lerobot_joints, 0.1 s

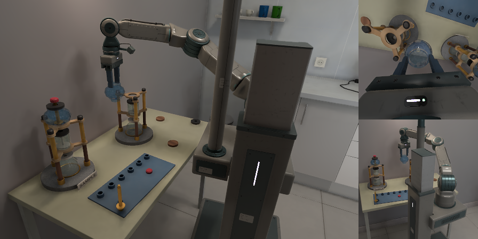R joints -62 60 80 62 -59 96 26, 22 619 305, 0 0 -100, -99 -13 0, 55. Torso joints 397. Base. Camera -848 70 622, 86 25 -44, 30 -95 4
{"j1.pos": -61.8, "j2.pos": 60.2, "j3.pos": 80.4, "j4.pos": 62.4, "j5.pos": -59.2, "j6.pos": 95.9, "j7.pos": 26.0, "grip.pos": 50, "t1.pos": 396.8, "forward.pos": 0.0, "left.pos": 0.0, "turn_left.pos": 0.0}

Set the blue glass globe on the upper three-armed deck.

{"j1.pos": -56.2, "j2.pos": 57.5, "j3.pos": 81.4, "j4.pos": 63.9, "j5.pos": -57.1, "j6.pos": 97.1, "j7.pos": 22.5, "grip.pos": 41, "t1.pos": 396.8, "forward.pos": -0.1, "left.pos": 0.0, "turn_left.pos": 0.0}
